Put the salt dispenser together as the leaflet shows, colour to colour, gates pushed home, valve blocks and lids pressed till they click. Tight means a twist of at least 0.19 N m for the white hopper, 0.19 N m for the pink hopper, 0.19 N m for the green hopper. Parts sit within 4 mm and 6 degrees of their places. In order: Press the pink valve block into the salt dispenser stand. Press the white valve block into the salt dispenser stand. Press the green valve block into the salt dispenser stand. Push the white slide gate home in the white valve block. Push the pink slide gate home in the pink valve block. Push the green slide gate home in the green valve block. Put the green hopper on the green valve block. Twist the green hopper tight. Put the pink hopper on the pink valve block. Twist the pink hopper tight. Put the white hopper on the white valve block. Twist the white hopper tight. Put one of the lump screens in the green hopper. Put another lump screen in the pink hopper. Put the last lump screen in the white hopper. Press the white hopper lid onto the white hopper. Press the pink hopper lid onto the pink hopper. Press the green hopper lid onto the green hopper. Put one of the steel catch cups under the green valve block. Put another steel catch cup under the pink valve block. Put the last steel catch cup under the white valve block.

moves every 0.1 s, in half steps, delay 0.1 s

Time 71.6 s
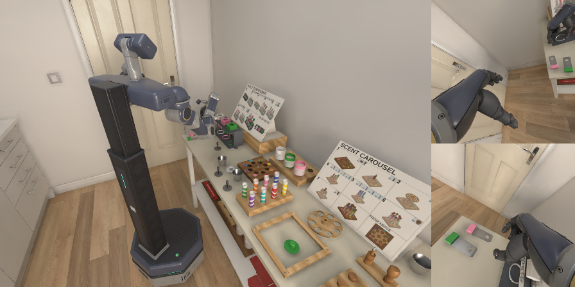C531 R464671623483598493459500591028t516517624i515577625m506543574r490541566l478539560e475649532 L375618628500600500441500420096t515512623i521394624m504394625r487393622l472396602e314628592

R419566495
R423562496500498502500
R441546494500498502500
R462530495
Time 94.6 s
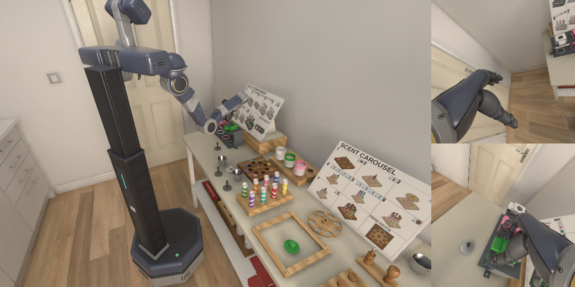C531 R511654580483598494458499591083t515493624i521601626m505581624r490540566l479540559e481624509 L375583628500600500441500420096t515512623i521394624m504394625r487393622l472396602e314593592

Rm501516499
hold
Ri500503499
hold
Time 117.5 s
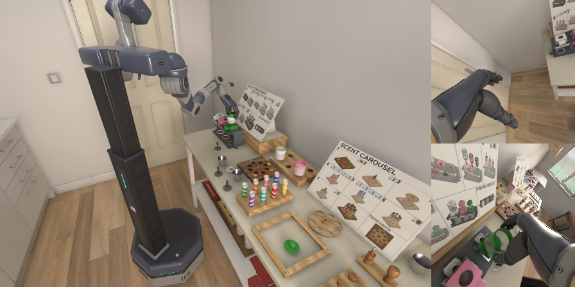C531 R520642585504600502576498435062t514508624i524585626m506585626r490541559l478540553e457614538 L375583628500600500441500420096t515512623i521394624m504394625r487393622l472396602e314593592

R499500496496400499500t501500500
R501498496496400499500l500501503
R501500496496400499500r500500502l500501503
R500500498498400499500l501500502
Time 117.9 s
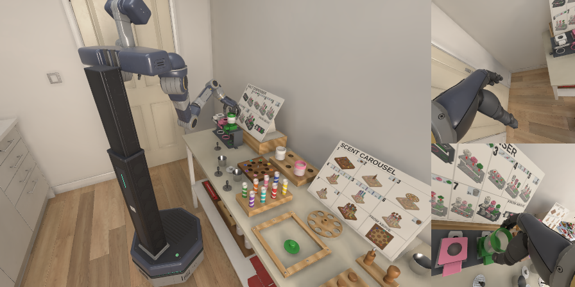C531 R520642585503600501600497506062t515508624i524585626m506585626r490541565l478540557e455626521 L375583628500600500441500420096t515512623i521394624m504394625r487393622l472396602e314593592

R499500496498400499500l501500501
R501500496498400499500
R501500496496400501500l500499501
R501500498496400501500
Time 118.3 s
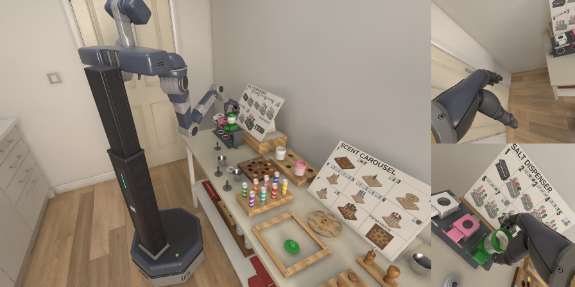C531 R520642585504600500567497574062t515508624i524585626m506585626r490540566l479540559e458630512 L375583627500600500441500420096t515512623i521394624m504394625r487393622l472396602e314593592

R503498497498400500500
R503500497498398500500
R501500498496398501500
R501498496496400501500
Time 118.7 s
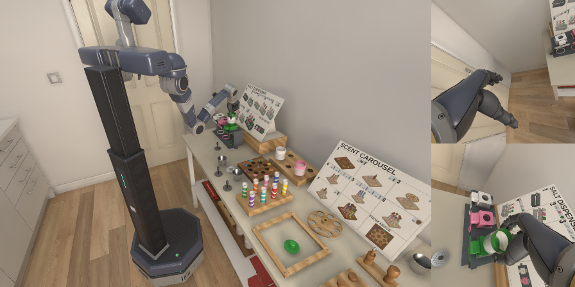C531 R520642585504600500496500600062t515508624i524585626m506585626r490540566l478539559e469626517 L375583628500600500441500420096t515512623i521394624m504394625r487393622l472396602e314593592

R501498496498400500500
R501498496496398501500e570446541
R501498496496402501500
R501496498498418500500
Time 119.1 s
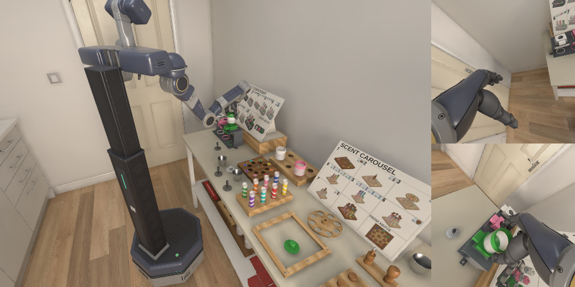C531 R520642585504600501428502569062t515508624i524585626m506585626r490540566l478539559e484615525 L375583628500600500441500420096t515512623i521394624m504394625r487393622l472396602e314593592

R501498496498438499500
R499498496500464500500
hold
hold
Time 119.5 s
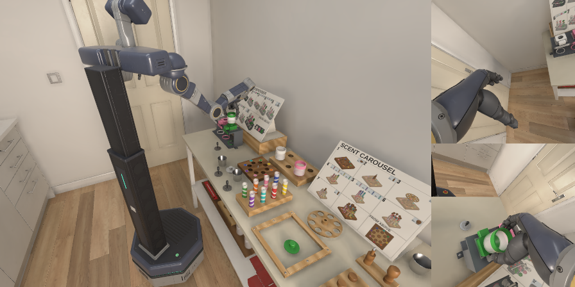C531 R520642585503600502410502544062t515508624i524585626m506585626r490540566l478539559e489609528 L375583628500600500441500420096t515512623i521394624m504394625r487393622l472396602e314593592

hold
R500500498500504500500t500504500i500496500m501496500
R500500498500506500500t500505500m501495500
R500500498500508500500t500505500i500495500m500494500
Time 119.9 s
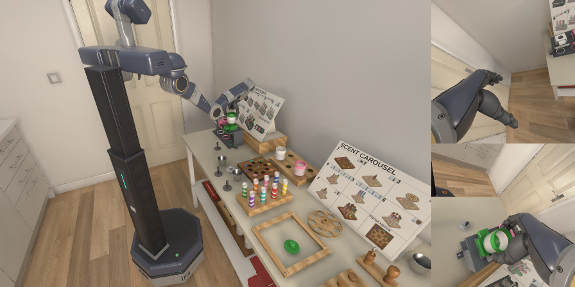C531 R520642585503600501411502546056t515511624i524582626m506582626r490540566l478539559e489610528 L375583628500600500441500420096t515512623i521394624m504394625r487393622l472396602e314593592

R500498498500508500500t500505500i500495500m500494500
R499498496500510500500t500499500i500495500m500499499
R501498496500516500500t501504500i499498500m500497499
R501500498502534500500t502514499i499496499m500493498r500500498l501501498
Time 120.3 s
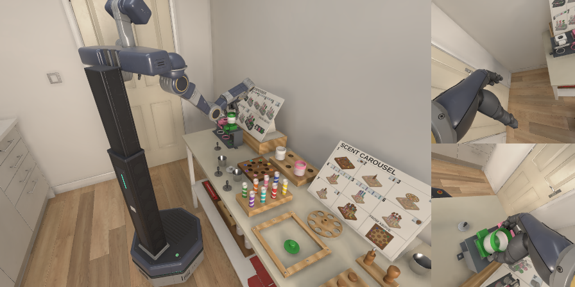C531 R520642585503600501416502554054t515511624i524579626m507580625r490540566l478539559e487611527 L375583628500600500441500420096t515512623i521394624m504394625r487393622l472396602e314593592

R501500498502554500500t502522497i499492499m499489498r500500497
R500498498504574501500t501522496i499490498m499489497l501500497
R500500498504590501500t501522496i499488498m499487497r500500497l500500498
R500500498504598501500t501522496m500487497r500500497l500500498
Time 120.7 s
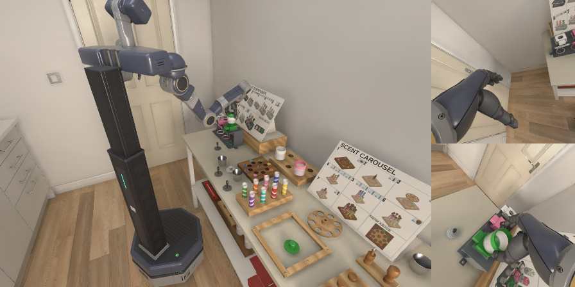C531 R520642585504600501456501590051t515514624i524579625m506580625r490540562l479539556e477621521 L375583627500600500441500420096t515512623i521394624m504394625r487393622l472396602e314593592

R500498498504600501500l500500498
R500498498504600501500r500500497l501501498
R500500498504598501500
R501500498504598501500r500501497l500501498e448516482
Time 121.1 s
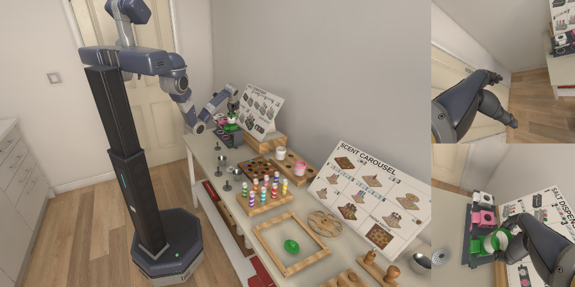C531 R520643585504600500530499595050t515514624i524579625m506580626r491540559l479540554e463628513 L375583628500600500441500420096t515512623i521394624m504394625r487393622l472396602e314593592

R500498498504600501500
R500498498506600501500
R501498498506600501500r499501499l500501499
R501498498504600499500
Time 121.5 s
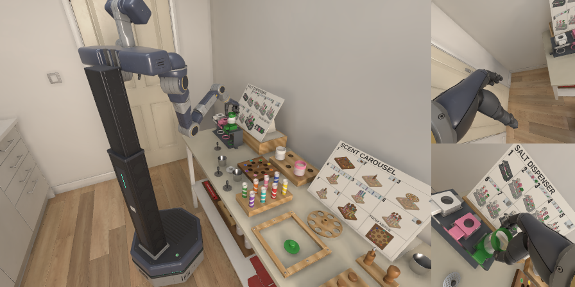C531 R520643585502600501588498548050t514514624i524579625m507580626r490541557l479541552e456629515 L375583628500600500441500420096t515512623i521394624m504394625r487393622l472396602e314593592

R501500498504600499500
R501498498504600499500t503522497r500501499l500500499
R501498496504600499500
R501500496504600499500
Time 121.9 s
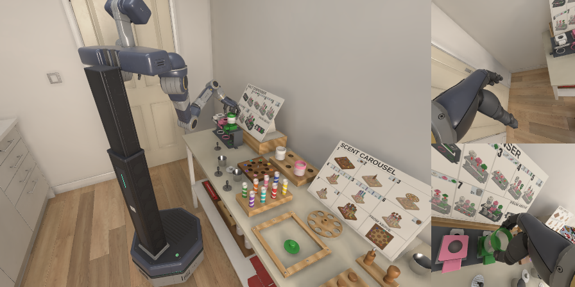C531 R520643585503600502597498474050t514514624i524579625m506580626r490542556l478542551e455622528 L375583628500600500441500420096t515512623i521394624m504394625r487393622l472396602e314593592

R499500496502600500500
R499498496502600500500
R501498498502598501500
R501498498502584501500
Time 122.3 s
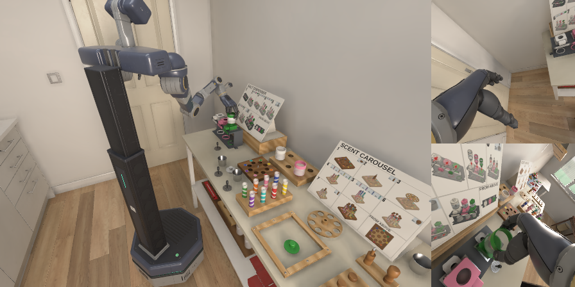C531 R520643585503600501552500415050t514514624i524579625m506580626r490543556l478542551e460607544 L375583628500600500441500420096t515512623i521394624m504394625r487393622l472396602e314593592

R499498496502564500500
R499498496502536500500
hold
hold
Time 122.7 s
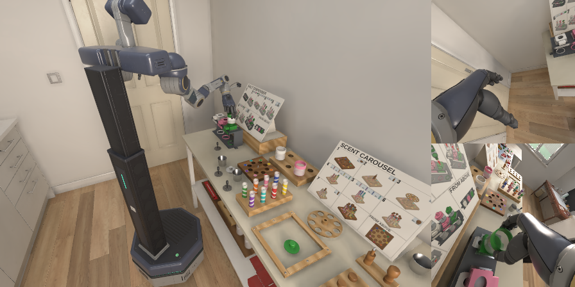C531 R520643585504600501524500403050t515514624i524579625m506580626r490543556l478542551e464599549 L375583628500600500441500420096t515512623i521394624m504394625r487393622l472396602e314593592

R500498498500496500500t502517498i499492499m500490498
R500498498500492500500t501506500i499497500m500497500
R500498498500492500500t499499500i500501500m500501500
R500498498500488500500t499498500i500502500m500502500
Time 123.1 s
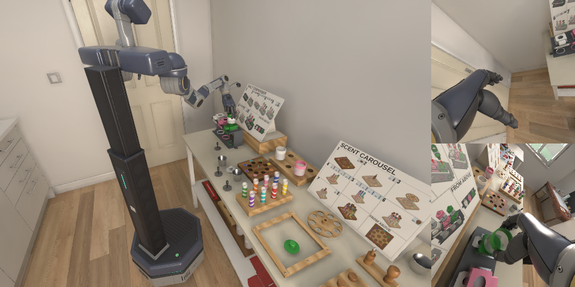C531 R520643585504600502528500404053t516513625i524580625m506581626r490543556l478542551e464600548 L375583627500600500441500420096t515512623i521394624m504394625r487393622l472396602e314593592

R501500498498470499500t499497500i500503500m500503500
R501500496498448499500t499496500i500503500m500504500
R499500496498424499500t500496500i500503500r500500503l500498504
R499500496498408499500t500498500r500499504l500499503e463570439
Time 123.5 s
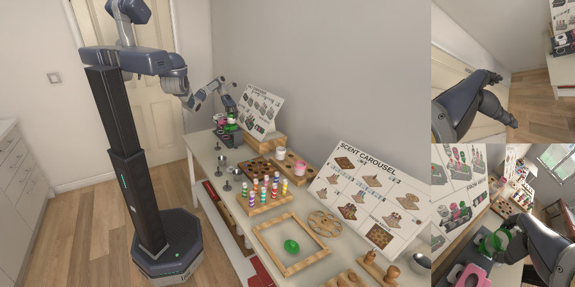C531 R520643585504600501562499422061t515509625i524584625m506585626r490542557l478541552e458610542 L375583628500600500441500420096t515512623i521394624m504394625r487393622l472396602e314593592

R499498496496400499500r500498507l501498506
R499498496496398499500m500500499
R501500496496400499500r500501503l500500503
R501500498496400499500r500500502l500500502
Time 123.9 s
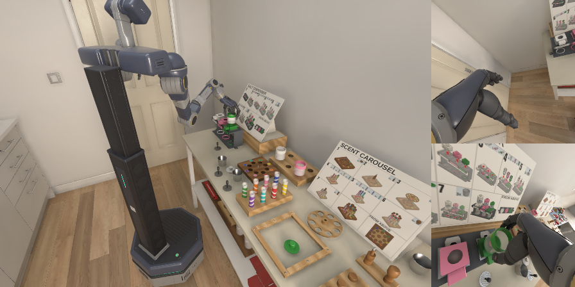C531 R520643585503600501599497487062t515508625i524585625m506585625r490541563l479539558e454624525 L375583627500600500441500420096t515512623i521394624m504394625r487393622l472396602e314593592

R501500498498400499500r500500502
R501500496498400499500
R501500496498400499500r500499501l501500501
R501500496498400500500
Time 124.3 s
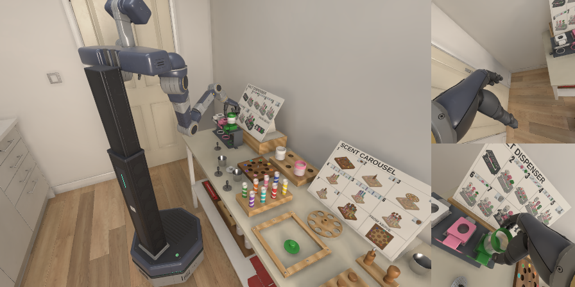C531 R520643585504600501580496560062t515508625i524585625m506586625r490541565l479539559e456629513 L375583628500600500441500420096t515512623i521394624m504394625r487393622l472396602e314593592

R501500496496400501500
R501500498498400499500
R501500498498400500500
R503500497496400501500
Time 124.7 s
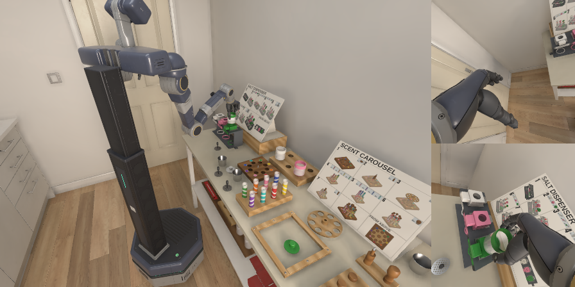C531 R520643585504600501516498599062t515508625i524585625m506586625r490540566l479539559e465628515 L375583628500600500441500420096t515512623i521394624m504394625r487393622l472396602e314593592

R503498497496398501500
R501498496496398501500e570456543
R501498496496400501500
R501498496496402501500
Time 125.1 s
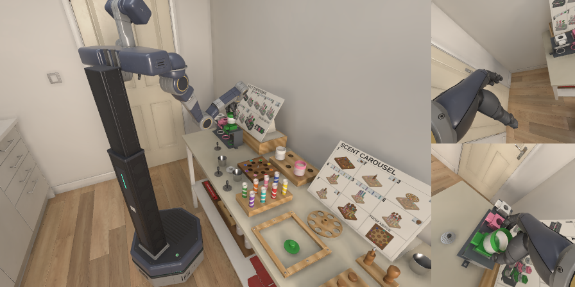C531 R520643585504600501442502581062t515508625i524585625m506586625r490540566l479539559e480618523 L375583628500600500441500420096t515512623i521394624m504394625r487393622l472396602e314593592

R501496496498416500500
R501498496498438500500
R499498496500466500500
hold
